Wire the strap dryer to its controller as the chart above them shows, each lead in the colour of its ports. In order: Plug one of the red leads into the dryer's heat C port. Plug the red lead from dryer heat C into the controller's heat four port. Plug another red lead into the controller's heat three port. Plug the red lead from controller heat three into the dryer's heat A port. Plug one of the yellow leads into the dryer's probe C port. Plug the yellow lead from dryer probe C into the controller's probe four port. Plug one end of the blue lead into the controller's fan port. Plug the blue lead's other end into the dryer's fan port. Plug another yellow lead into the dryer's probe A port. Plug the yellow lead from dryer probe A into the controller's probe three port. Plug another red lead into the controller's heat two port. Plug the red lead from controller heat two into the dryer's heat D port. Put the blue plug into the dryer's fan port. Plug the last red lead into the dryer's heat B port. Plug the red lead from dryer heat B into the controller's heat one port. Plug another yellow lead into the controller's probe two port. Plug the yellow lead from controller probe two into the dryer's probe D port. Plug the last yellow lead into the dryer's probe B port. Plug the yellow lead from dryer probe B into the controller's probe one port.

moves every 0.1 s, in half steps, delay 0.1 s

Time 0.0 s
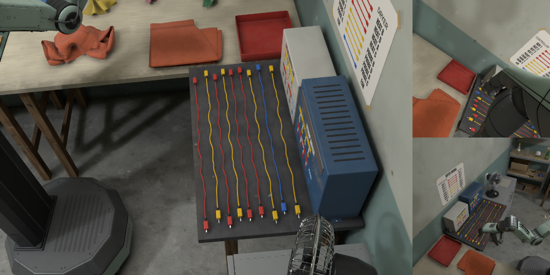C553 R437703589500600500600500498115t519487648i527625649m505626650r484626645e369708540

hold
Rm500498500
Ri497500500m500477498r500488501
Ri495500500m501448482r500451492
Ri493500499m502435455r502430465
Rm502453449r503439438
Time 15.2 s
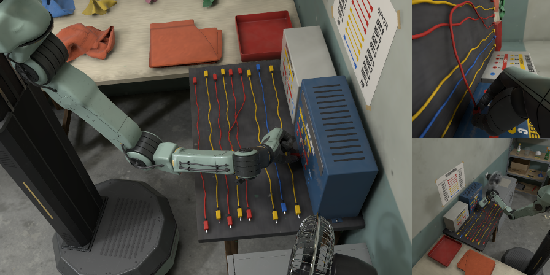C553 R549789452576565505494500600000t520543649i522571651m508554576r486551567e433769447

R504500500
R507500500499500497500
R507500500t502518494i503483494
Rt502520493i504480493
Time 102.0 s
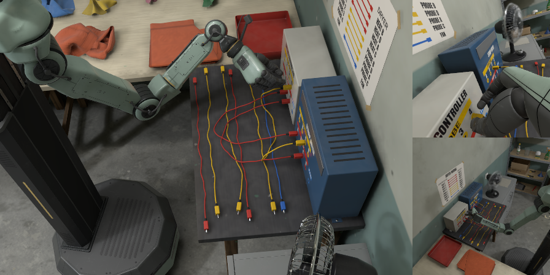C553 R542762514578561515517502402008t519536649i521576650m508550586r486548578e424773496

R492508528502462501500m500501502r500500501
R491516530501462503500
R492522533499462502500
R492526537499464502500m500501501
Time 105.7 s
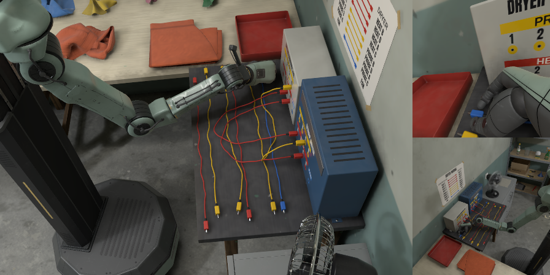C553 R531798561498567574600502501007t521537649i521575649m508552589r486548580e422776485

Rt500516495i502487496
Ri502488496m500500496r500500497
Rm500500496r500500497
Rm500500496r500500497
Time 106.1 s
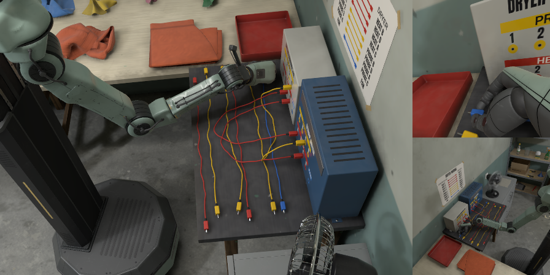C553 R531798561498567574600502501000t522543647i522571648m508552584r486548575e422776485

Rm500500496r500501497
R498500499m500500496r500501497
R498490499
R496474500t499510497i501490497m500501497r500501497
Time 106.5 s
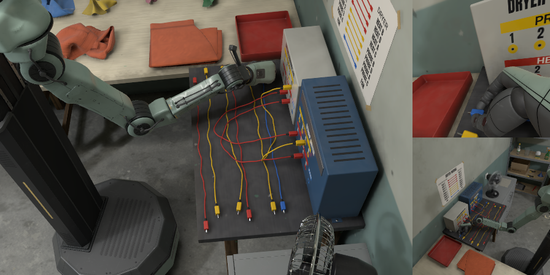C553 R531798561498567574600503500000t521543647i522571648m508552579r486549571e422776485

R490446497500504500500t500504499i500495499r500501497
R484426492500510500500t500503500i500497500m500501498
R473412486500518500500t501504499i501496499r500502498
R468408479500526500500t501506498i501494498m500501499
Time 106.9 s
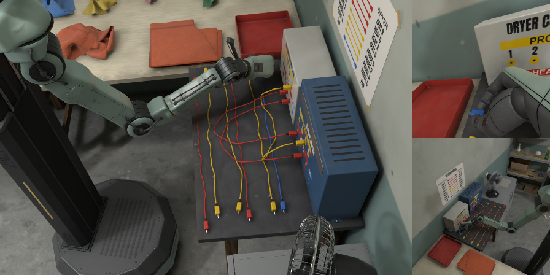C553 R528785559502567574600503495002t520542648i521572649m508553576r486550568e420778486

R466416468500532500500t501508497i501491497
R464430459500534500500t501510497i501490497
R466446452500536500500t502511497i502489496
R468464445500536500500t502513496i502487495
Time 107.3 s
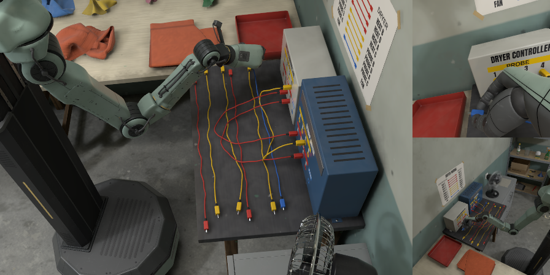C553 R521767551521567571595502470001t520543647i521571649m508554576r486552567e414780486

R473480440498536499500
R480494436498536499500t501514496i502487496
R488506434500536500500
R495518431499536502500
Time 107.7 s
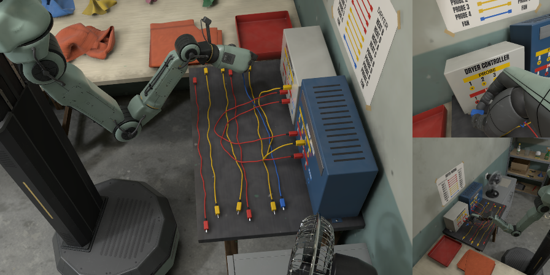C553 R517764537541566563583501445000t521543648i521571649m508554576r486552567e407783484

R503524429497538501500
R510530429498538499500
R518538431498538499500
R525540436497538501500t502513496i502485495
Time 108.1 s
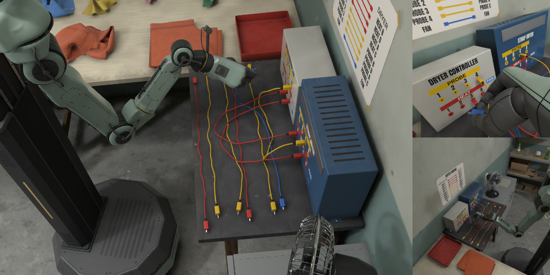C553 R519770521556567549565501424000t521543648i521571649m508554576r486552567e402785482

R532542440499538502500
R540542442500538500500
R545540448498536499500
R547540453498536499500
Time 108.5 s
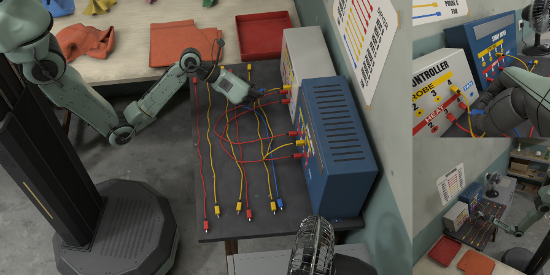C553 R527779507568567531541501409000t521543648i521570649m508554576r486552567e406784483

R548536463498538499500
R547532472497538501500
R541526483497530501500
R532518489499522502500
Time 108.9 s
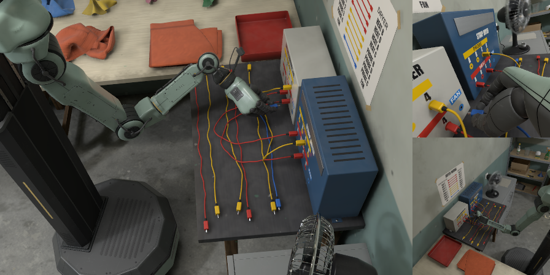C553 R538786499574567511515500401000t521543648i521570649m508554576r486552567e416779487

R526512495500514500500
R521508496
R511506497t501508497i501491497
R503502499t499506499i501495499
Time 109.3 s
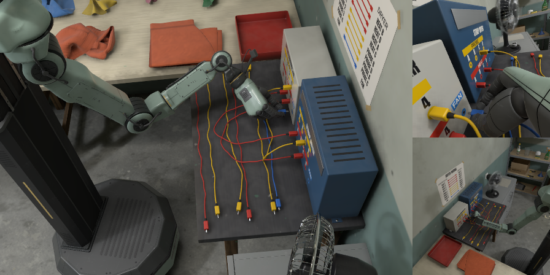C553 R543789497574567505507500400000t521543648i521570649m508554576r486552567e421776489

hold
hold
Rt500507498i501493498
R504500500499504502500t501511497i502489497r500500501
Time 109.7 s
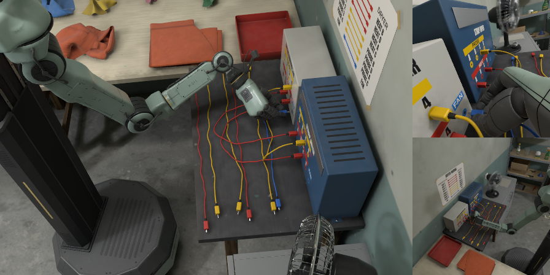C553 R543789498574567505507500400001t520543648i522572650m508554576r486552567e421776489

R510500503500512504500t501512496i502488496
R511500504501512503500
R511500502t501514496i502486496
R509500501t501512496i502488496
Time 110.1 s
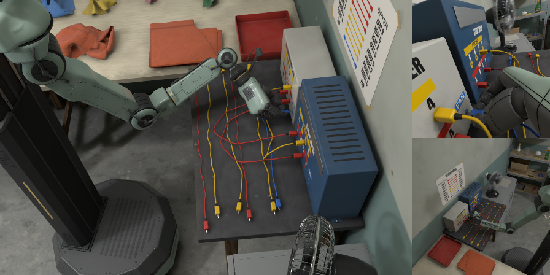C553 R545790498573568500500500400000t520543648i522571650m508554576r486552568e425773492

R506498501
R506500501t501514495i501486495
R508502502499500502500t502517494i502483494
Rt502519493i503480493
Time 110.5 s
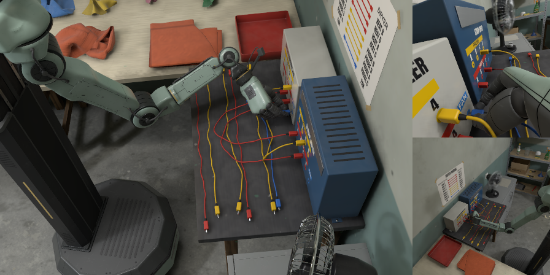C553 R546789498573568500500500400000t519544648i521571650m508554576r486552568e426773492

R506502501t503522492i504478491
Rt503524491i504475490
Rt504527489i505472488
hold
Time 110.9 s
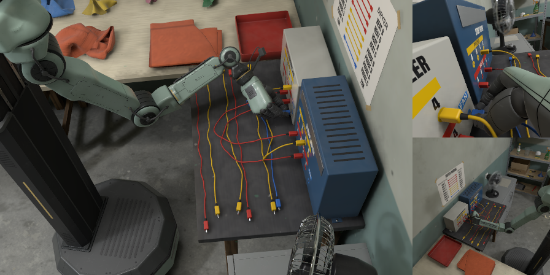C553 R546789498573569499500499400000t519545648i521571650m508554576r486552568e426772492

R505502503
R509502505501500498500
R512502507
R513502506
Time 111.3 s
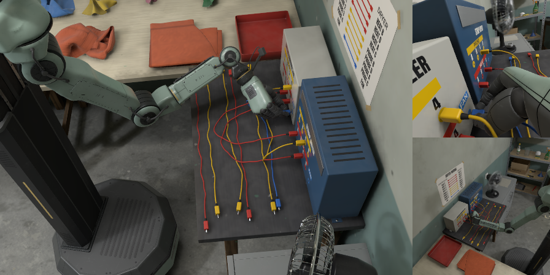C553 R547789498573568499499500400000t519545648i522571650m508554576r486552568e427772493

R513502506
hold
hold
hold
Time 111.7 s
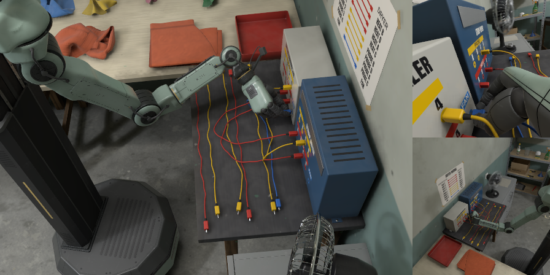C553 R547789498573568499499500400000t518545648i522571650m508554576r486552568e427772493

R512506507501498494500
R514508511501498491500
R516508512501498494500
R519504511
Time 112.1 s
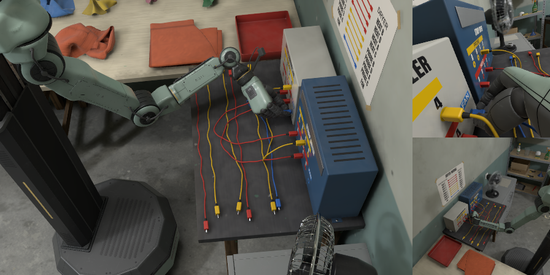C553 R548789499576565499499500400000t519545648i521571650m508554576r486552568e427772493

hold
R514504508501496498500
hold
hold
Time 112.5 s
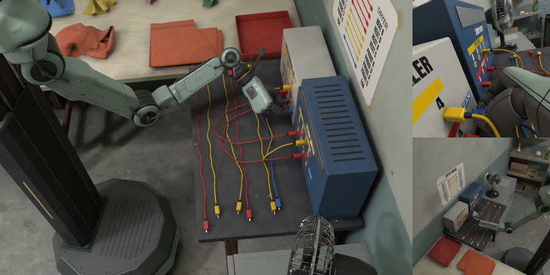C553 R548789499576565499499500400000t518546647i521572650m508554576r486552568e427772493

R513506506499498497500
R514506504500498496500
R514506504
hold
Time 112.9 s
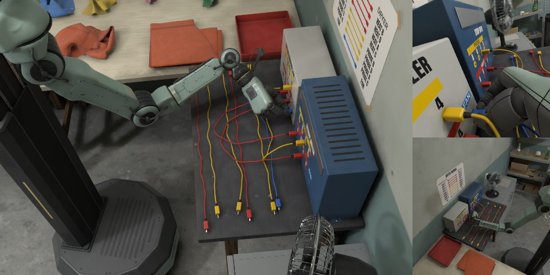C553 R548789499577563499499500400000t518546648i521572650m508554576r486552568e426772493

hold
R512506503t504523491i504475490m500500501r500499500
R509506501t503511496i502486495m500498504r500498505
R507506500t501497500i500499499m500500507r500499507
R507504500t501492501i499504500m500499508r500498510
R504504500t501492501i499504501r500498508
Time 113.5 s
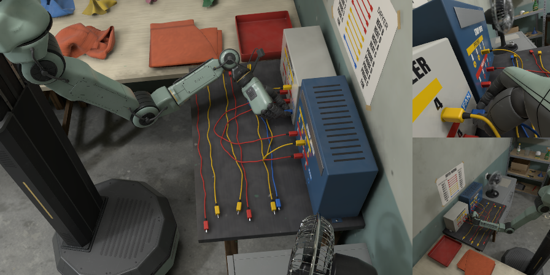C553 R548789498578563500499500400001t518543648i521572649m509553581r486550573e426773492

R498500499t501493501i499504501m499500503
R488486497t501495501i500501501m499500503r500499503
R483476494499498502500t500498500
R478472489499490509500t500501500i500499500m500500503
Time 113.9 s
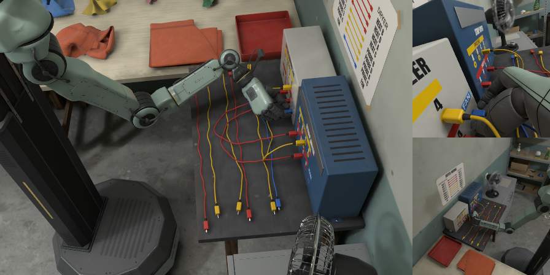C553 R547788498577563500500500400011t520535649i521577651m508553586r487548580e424774492

R477470484500482519500m500500503r500500499
R475468476499478525500
R469468470496476526500
R467470466495474527500
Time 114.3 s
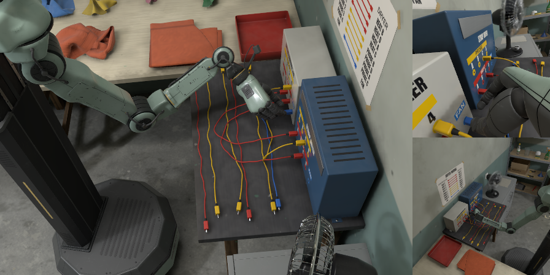C553 R542782495569572508512500401009t520536649i521576651m508553589r487548580e423775488

R467470462495474527500
R469472455493474526500
R470476454491474527500
R472478450489476526500
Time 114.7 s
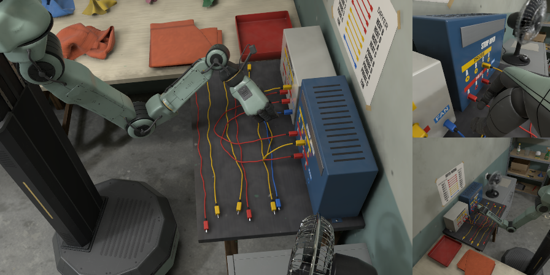C553 R533776485547586517534501406009t520536649i521576651m508553589r487548580e424776482

R473478448489476526500
R475482445487474525500
R477484444486474524500
R481488442485476526500
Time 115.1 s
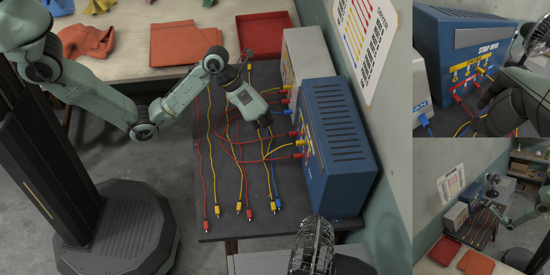C553 R526772474526595516552500414009t520536649i521576651m508553589r487548580e428774476

R484490441484476523500
R488494442482474522500
R491498441482474522500
R496500441480476521500
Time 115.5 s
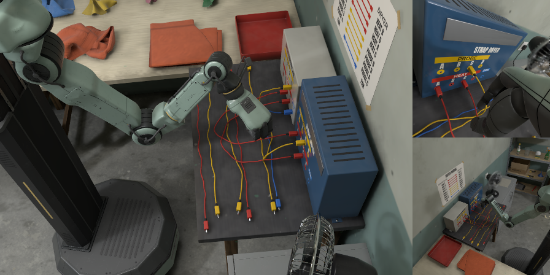C553 R522770460507600507567500426009t520536649i521576651m508553589r487548580e433772471

R500500442480476518500
R504504444480474518500
R505508445478474517500
R510510445476476516500
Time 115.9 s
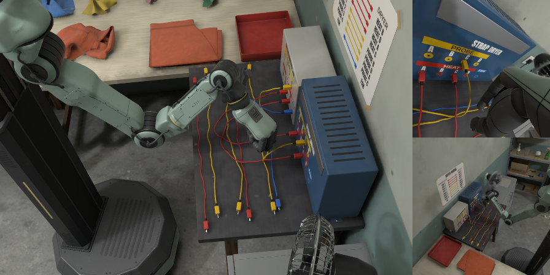C553 R522771448494600494579501439009t520536649i521576651m508553589r487548580e435770467

R513512447476476513500
R517516449477474512500
R517520452475474511500
R518520455475474511500
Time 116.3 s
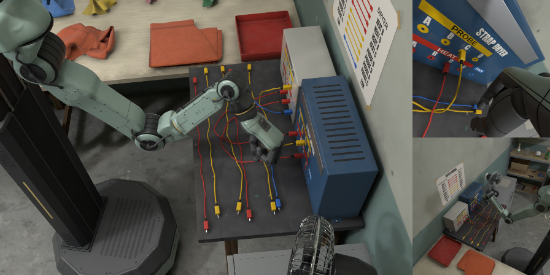C553 R525774434485595471590501457009t520536649i521576651m508553589r487548580e436770464

R520522459473474510500
R522526464473474507500
R520528467474474505500
R519528469474474505500
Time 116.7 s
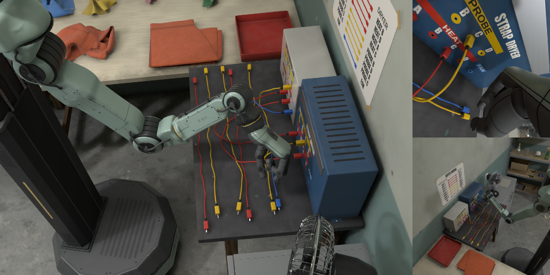C553 R529779424486585450597502476009t520536649i521576651m508553589r487548580e433771462

R518530474473474502500
R515532479472474500500
R510530483472476500500
R506526490477478500500
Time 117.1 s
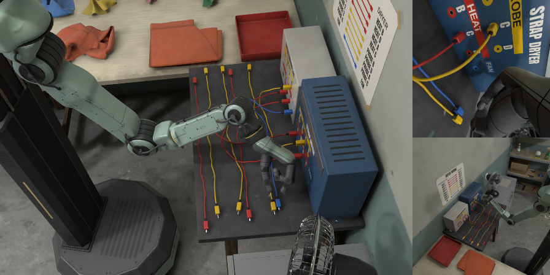C553 R533785417495573431600502495009t520536649i521576651m508553589r487548580e427775463

R502522497482482499500
R499520497489490498500
R498518499
R500510500498498499500
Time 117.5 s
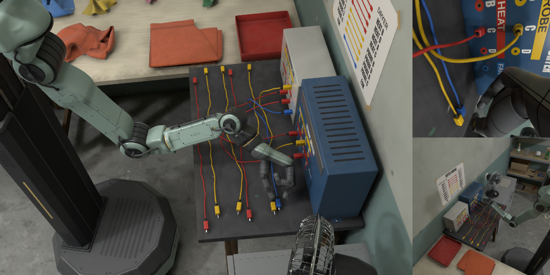C553 R534789416503564423600501505009t520536649i521576651m508553589r487548580e422778463

R500504500
hold
hold
R499506506
